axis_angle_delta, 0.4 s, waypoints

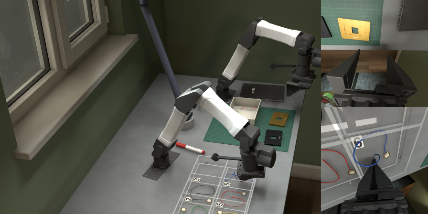R 396 -271 19, 1 33 -94, -27 91 32, 1. L 396 296 122, -2 2 -100, -3 100 2, 75. Camera 968 -1712 1253, -46 73 -50, 86 50 -6

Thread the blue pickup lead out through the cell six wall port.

right position: 0.3 0.0 -0.2; rotation: 0.79 0.55 0.27 0.4; gripper: 0.0
left position: 0.0 0.0 0.0
